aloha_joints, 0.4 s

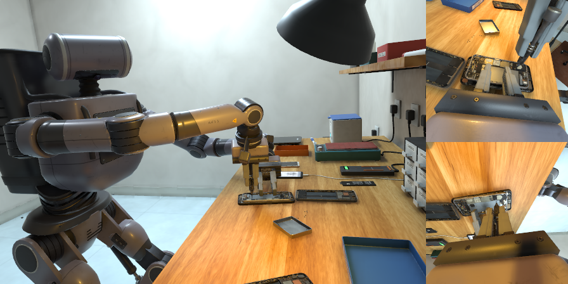R joints 89 4 -85 43 103 -86 -65, 569 -25 71, -8 31 -95, -97 -22 1, 13. L joints 57 11 -40 52 -87 66 -67, 607 20 26, 15 -86 -49, -99 -17 -1, 28. Torso joints 224. Camera 729 -835 339, -30 94 -18, 95 29 -9
[0.998, 0.197, -0.705, 0.904, -1.522, 1.154, -1.166, 0.30, 1.560, 0.071, -1.475, 0.744, 1.792, -1.492, -1.128, 0.14, 0.224]

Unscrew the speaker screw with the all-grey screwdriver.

[0.992, 0.190, -0.711, 0.882, -1.529, 1.151, -1.181, 0.30, 1.575, -0.015, -1.484, 0.575, 1.814, -1.567, -1.378, 0.03, 0.229]
